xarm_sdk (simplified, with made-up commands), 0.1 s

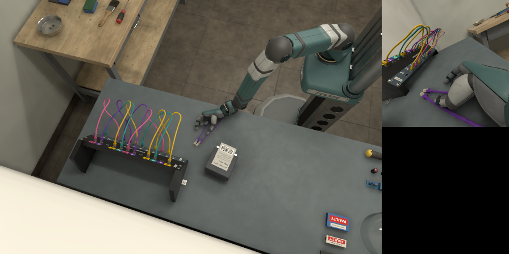R 538 474 851, 15 92 -36, 99 -17 -2, 25, tips 16 19 124, 15 75 125, 7 44 74. Base. Camera 381 933 2090, 16 -34 -93, -95 -31 -5
arm.set_servo_cartesian([538.2, 473.8, 851.1, -176.8, -68.9, 77.4])
arm.set_gripper_position(224)
arm.move_thumb(15.6, 19.2, 124.1)
arm.move_index(15.3, 75.1, 125.1)
arm.move_middle(6.5, 43.9, 74.0)
base.move(0.0, 0.0, 0.0)

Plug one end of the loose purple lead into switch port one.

arm.set_servo_cartesian([534.1, 474.6, 851.0, -176.9, -68.9, 77.9])
arm.set_gripper_position(253)
arm.move_thumb(15.1, 16.2, 124.2)
arm.move_index(15.3, 76.1, 125.0)
arm.move_middle(6.5, 43.9, 74.1)
base.move(-0.2, 0.0, 0.0)
